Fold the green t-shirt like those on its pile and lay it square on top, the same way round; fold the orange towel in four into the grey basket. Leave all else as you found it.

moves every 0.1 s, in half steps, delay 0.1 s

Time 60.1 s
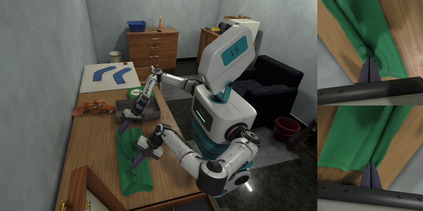C536 R444699451445582487435447445002e499637533 L473694383445582485583553486003e546626329

R500504500 L506520501
hold
R500500500
hold
hold
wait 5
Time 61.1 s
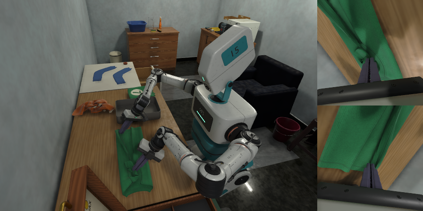C536 R444700451445582487435447445002e499637533 L475699384445582486583553486003e546628328

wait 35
R500498500498504490514 L500500500506496492513
R500496500497508480522 L502498500510494483523
R503498503498512476500 L506498501511492479500
R508500506498514474526 L511498503511492477523
R508500506499516471500e493486481 L513500503510492475500
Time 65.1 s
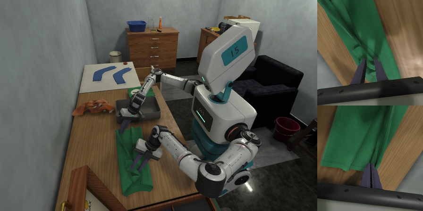C536 R445699452456589489424457451007e499637531 L476699384456589489590543493031e545628329

R508502508501516471500 L513502503510492473500e491494513
R510502508502518473500 L517502504510492473500
R515502509502518475500 L521500503508492475500
R521504509503518477500 L527502502507492480500
R523502511501518479500 L529502501506490482500
